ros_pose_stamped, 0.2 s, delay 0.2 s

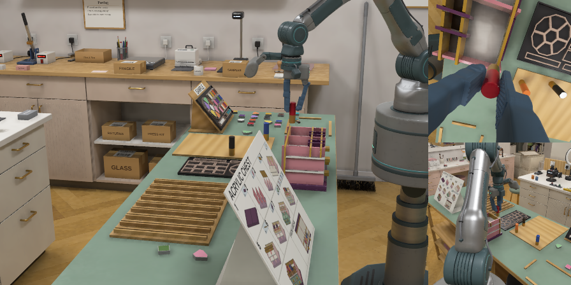R 432 437 1065, 1 0 -100, 99 13 1, 20. Base. Camera 72 2250 1522, 31 -90 -30, -95 -33 -1
pose: {position: {x: 0.4320, y: 0.4366, z: 1.0650}, orientation: {x: 0.659, y: 0.752, z: 0.002, w: 0.005}}
gripper: {position: 0.0202}
base: {forward: 0.0000, left: 0.0000, turn_left: 0.000}

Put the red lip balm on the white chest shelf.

pose: {position: {x: 0.3689, y: 0.5167, z: 1.0776}, orientation: {x: 0.658, y: 0.753, z: 0.002, w: 0.001}}
gripper: {position: 0.0155}
base: {forward: -0.0001, left: 0.0000, turn_left: 0.000}
